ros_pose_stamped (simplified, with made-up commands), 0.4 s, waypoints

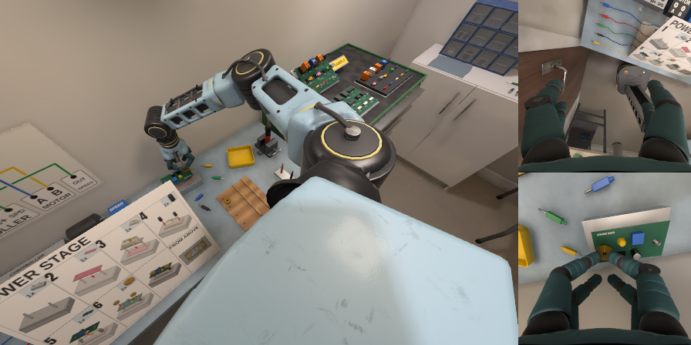R 559 -300 907, 11 -7 -99, 52 85 0, 7, tips 19 -12 131, 19 12 131, -19 12 131, -19 -12 131. L 412 410 1269, 0 0 -100, 0 -100 0, 112, tips 19 66 131, 19 -66 131, -19 -66 131, -19 66 131. Base. Head -60 56. Camera 90 -61 1497, 28 -49 -83, -86 -50 0
right_pose: {position: {x: 0.5587, y: -0.2998, z: 0.9073}, orientation: {x: 0.272, y: 0.960, z: -0.019, w: 0.062}}
right_gripper: {position: 0.0074}
right_thumb: {thumb_x: 0.0187, thumb_y: -0.0120, thumb_z: 0.1310}
right_index: {index_x: 0.0186, index_y: 0.0116, index_z: 0.1311}
right_middle: {middle_x: -0.0186, middle_y: 0.0119, middle_z: 0.1307}
right_ring: {ring_x: -0.0186, ring_y: -0.0119, ring_z: 0.1311}
left_pose: {position: {x: 0.4117, y: 0.4103, z: 1.2686}, orientation: {x: 1.000, y: 0.000, z: -0.001, w: 0.001}}
left_gripper: {position: 0.1117}
left_thumb: {thumb_x: 0.0186, thumb_y: 0.0661, thumb_z: 0.1310}
left_index: {index_x: 0.0186, index_y: -0.0661, index_z: 0.1310}
left_middle: {middle_x: -0.0186, middle_y: -0.0661, middle_z: 0.1310}
left_ring: {ring_x: -0.0186, ring_y: 0.0661, ring_z: 0.1310}
base: {forward: 0.0000, left: 0.0000, turn_left: 0.000}
head: {pan: -1.045, tilt: 0.974}

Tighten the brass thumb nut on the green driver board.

right_pose: {position: {x: 0.5602, y: -0.2825, z: 0.9076}, orientation: {x: -0.232, y: 0.970, z: 0.019, w: 0.067}}
right_gripper: {position: 0.0087}
right_thumb: {thumb_x: 0.0187, thumb_y: -0.0123, thumb_z: 0.1311}
right_index: {index_x: 0.0186, index_y: 0.0124, index_z: 0.1314}
right_middle: {middle_x: -0.0186, middle_y: 0.0123, middle_z: 0.1317}
right_ring: {ring_x: -0.0186, ring_y: -0.0127, ring_z: 0.1314}
left_pose: {position: {x: 0.4116, y: 0.4104, z: 1.2686}, orientation: {x: 1.000, y: 0.000, z: -0.001, w: 0.000}}
